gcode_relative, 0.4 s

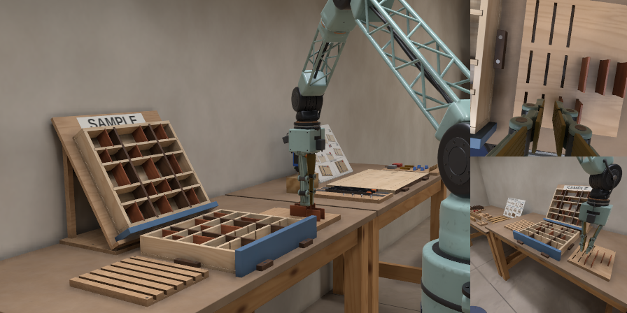R 707 -552 100, 0 1 -100, 2 -100 -1, 16. Camera -177 1108 477, 58 -81 -12, -82 -58 -2

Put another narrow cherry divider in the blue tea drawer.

G91 G1 X-9.5 Y-19.5 Z-5.4
